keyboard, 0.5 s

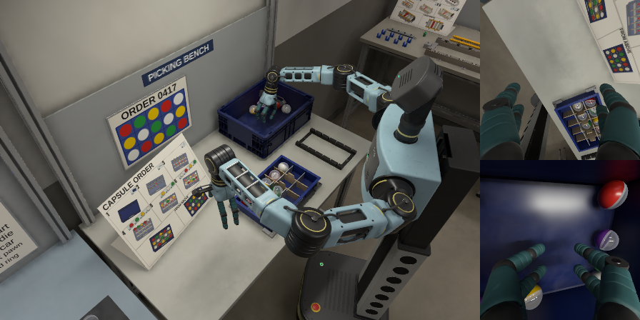R 118 1074 1315, -15 97 -18, -64 -23 -73, 41, tips 19 -29 131, 19 28 131, -19 29 131, -19 -29 131. L -55 910 662, 0 100 0, -40 0 92, 112, tips 19 66 131, 19 -66 131, -19 -66 131, -19 66 131. Base. Camera 1160, 0 72 69, 100 0 0

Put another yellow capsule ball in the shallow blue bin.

R> d110 r1 w39 k3 q2 l18
